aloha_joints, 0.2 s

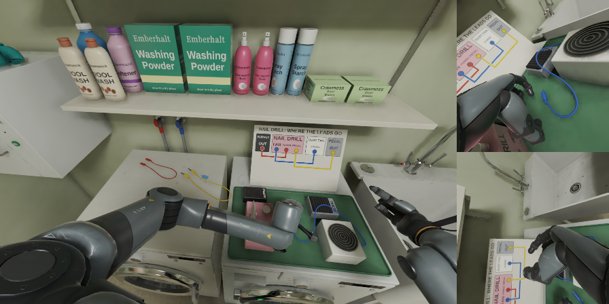R joints -13 48 -6 122 26 -33 146, 583 -317 252, 75 66 -5, 46 -57 -67, 17, tips 17 24 124, 26 70 125, 6 44 75, -13 40 67. L joints 48 20 -83 87 10 -61 79, 527 -107 42, 4 -1 -100, -95 31 -4, 32, tips 17 -13 112, 27 -79 112, 6 -44 75, -13 -40 67. Torso joints 790. Base. Camera 130 26 703, 71 23 -66, 31 -95 0
[0.834, 0.346, -1.445, 1.520, 0.181, -1.064, 1.374, 0.33, 0.017, -0.013, 0.112, 0.027, -0.079, 0.112, 0.006, -0.044, 0.075, -0.013, -0.040, 0.067, -0.226, 0.846, -0.108, 2.124, 0.454, -0.583, 2.555, 0.17, 0.017, 0.024, 0.124, 0.026, 0.070, 0.125, 0.006, 0.044, 0.075, -0.013, 0.040, 0.067, 0.790, 0.000, 0.000, 0.000]

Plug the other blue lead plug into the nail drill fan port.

[0.915, 0.403, -1.476, 1.533, 0.312, -0.899, 1.183, 0.21, 0.017, -0.022, 0.107, 0.026, -0.069, 0.109, 0.006, -0.044, 0.075, -0.013, -0.040, 0.067, -0.225, 0.847, -0.108, 2.122, 0.455, -0.582, 2.555, 0.17, 0.017, 0.024, 0.124, 0.026, 0.070, 0.125, 0.006, 0.044, 0.074, -0.013, 0.040, 0.066, 0.791, 0.000, 0.000, 0.000]
